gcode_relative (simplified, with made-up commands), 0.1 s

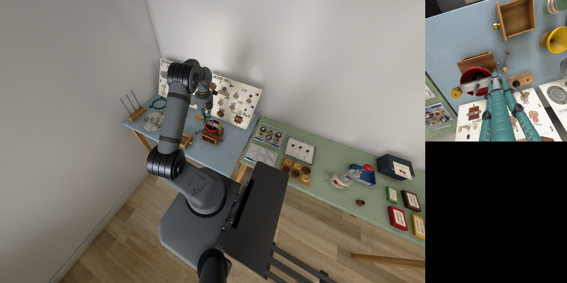R 324 -437 161, 0 0 -100, 89 46 0, 23. Camera -26 107 847, 27 -50 -83, -88 -48 0

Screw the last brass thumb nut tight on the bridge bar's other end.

G91 G1 X0.0 Y0.0 Z0.0 A0.0 B-0.1 C5.0 S38.1
